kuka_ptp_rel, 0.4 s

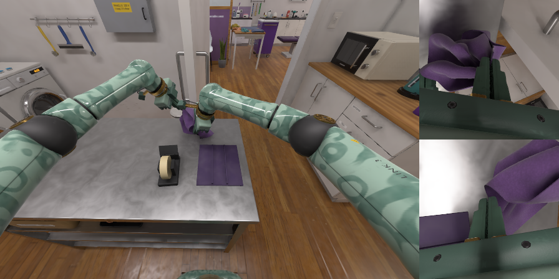R joints 89 2 -83 57 99 -77 -25, 627 61 68, 25 33 -91, 94 14 31, 1. L joints 88 23 -69 56 102 -77 -52, 717 137 134, 41 -38 -83, 87 -11 48, 2. Torso joints 298. Base. Head 0 45. Camera 163 0 476, 71 0 -71, 0 -100 0

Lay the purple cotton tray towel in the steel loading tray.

R: PTP_REL {A1 0.54, A2 1.05, A3 -0.22, A4 2.16, A5 -0.69, A6 -0.68, A7 -1.29}
R: GRIP(0.0)
L: PTP_REL {A1 0.57, A2 0.28, A3 -0.29, A4 0.70, A5 -0.31, A6 -0.79, A7 1.31}
L: GRIP(4.6)
